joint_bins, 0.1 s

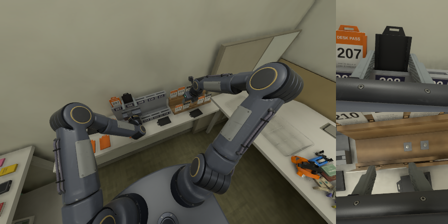R joints 38 22 22 102 -33 33 1, 507 -377 115, 39 1 -92, 1 -100 0, 57. L joints -14 67 12 104 12 -95 147, 612 9 164, 98 1 21, 1 -100 0, 60. Torso joints 497. Base. Camera 43 -31 685, 58 -24 -78, -39 -92 0

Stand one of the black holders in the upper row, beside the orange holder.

128 128 128 128 128 128 128 132 128 128 128 128 128 128 128 124 128 128 128 128
